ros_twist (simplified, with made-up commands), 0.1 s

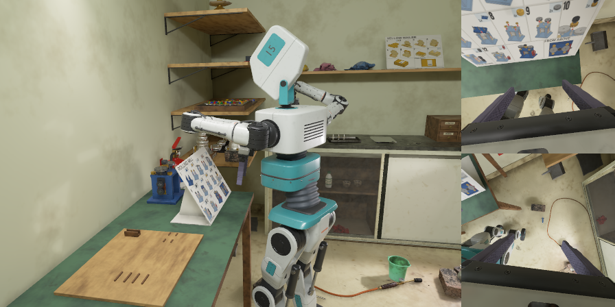R 300 -400 340, 0 0 -100, 0 -100 0, 128. L 296 47 144, 12 7 -99, 52 -85 0, 127. Base. Camera -710 1232 659, 65 -72 -24, -74 -67 -2

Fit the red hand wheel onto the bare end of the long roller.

finished: true
